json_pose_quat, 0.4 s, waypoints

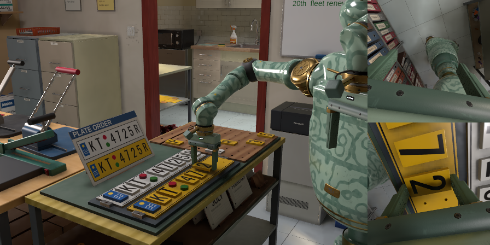R 335 -453 58, 1 1 -100, 56 -83 -1, 75. L 364 266 357, 0 0 -100, 0 -100 0, 110. Base. Camera 939 810 629, -37 -89 -28, -92 38 -1
{"right": {"position": [0.335, -0.453, 0.058], "rotation": [0.004, -0.956, -0.295, -0.005], "gripper": 0.075}, "left": {"position": [0.364, 0.266, 0.357], "rotation": [0.000, 1.000, 0.000, -0.001], "gripper": 0.110}, "base": [0.000, 0.000, 0.000]}

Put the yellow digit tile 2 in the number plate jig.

{"right": {"position": [0.333, -0.456, 0.055], "gripper": 0.065}}
